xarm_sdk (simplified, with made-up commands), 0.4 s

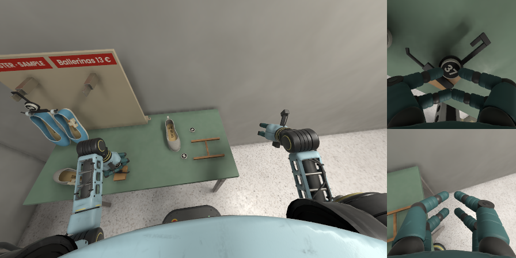R 429 -390 202, 68 -22 -71, -31 -95 0, 8, tips 19 -12 131, 19 12 131, -19 13 131, -19 -12 131. L 397 340 33, 0 0 -100, 59 -80 0, 21, tips 19 18 108, 19 -20 109, -19 -6 103, -19 6 103. Base. Camera 125 -9 687, 58 -7 -81, -12 -99 0
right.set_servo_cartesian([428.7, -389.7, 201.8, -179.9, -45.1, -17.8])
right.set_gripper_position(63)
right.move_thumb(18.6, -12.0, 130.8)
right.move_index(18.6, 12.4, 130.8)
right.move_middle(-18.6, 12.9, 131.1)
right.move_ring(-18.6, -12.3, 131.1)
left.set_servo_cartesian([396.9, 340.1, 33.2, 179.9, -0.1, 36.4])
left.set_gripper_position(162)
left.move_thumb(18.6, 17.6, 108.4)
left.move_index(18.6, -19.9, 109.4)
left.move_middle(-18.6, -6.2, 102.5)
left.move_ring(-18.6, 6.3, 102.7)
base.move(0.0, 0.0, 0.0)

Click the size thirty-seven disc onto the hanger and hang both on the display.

right.set_servo_cartesian([428.1, -389.9, 201.9, -179.9, -45.2, -17.8])
right.set_gripper_position(62)
right.move_thumb(18.6, -11.9, 130.6)
right.move_index(18.6, 12.7, 130.9)
right.move_middle(-18.6, 13.3, 131.2)
right.move_ring(-18.6, -12.8, 131.3)
left.set_servo_cartesian([396.3, 339.9, 45.1, 180.0, 0.0, 37.0])
left.set_gripper_position(51)
left.move_thumb(18.6, 10.1, 103.9)
left.move_index(18.6, -5.3, 99.9)
left.move_middle(-18.6, -7.5, 104.2)
left.move_ring(-18.6, 7.8, 103.9)
